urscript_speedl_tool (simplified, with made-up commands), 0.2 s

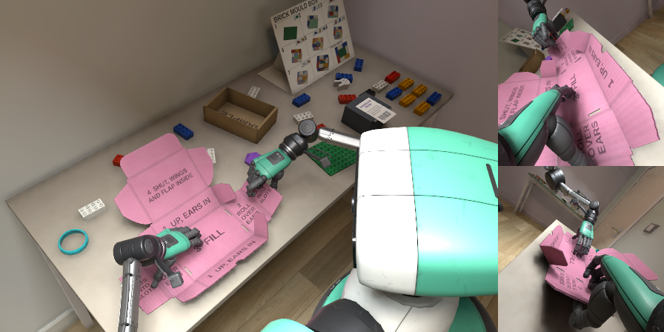R 74 895 735, -29 93 -22, -75 -36 -55, 27, tips 15 18 107, 16 76 107, 6 44 74, -9 40 66, -21 39 59. L -129 943 543, -6 100 5, -62 1 -79, 96, tips 15 31 112, 20 -124 112, 4 -126 111, -13 -125 110, -29 -120 89. Base. Camera 945, 4 73 69, 100 -5 0

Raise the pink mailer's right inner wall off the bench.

right: speedl(in_tool([0.041, 0.155, -0.083, -0.57, 0.02, -0.10]), a=5)
right: rq_move(213)
right: set_thumb([0.002, 0.043, -0.009])
right: set_index([0.005, -0.044, -0.015])
right: set_middle([-0.003, 0.004, -0.015])
right: set_ring([0.000, 0.000, -0.018])
right: set_little([-0.001, 0.000, -0.010])
left: speedl(in_tool([0.000, 0.000, 0.000, 0.00, 0.00, 0.00]), a=5)
left: rq_move(0)
left: set_thumb([0.000, 0.000, 0.000])
left: set_index([0.000, 0.000, 0.000])
left: set_middle([0.000, 0.000, 0.000])
left: set_ring([0.000, 0.000, 0.000])
left: set_little([0.000, 0.000, 0.000])
set_base([0.000, 0.000, 0.00])
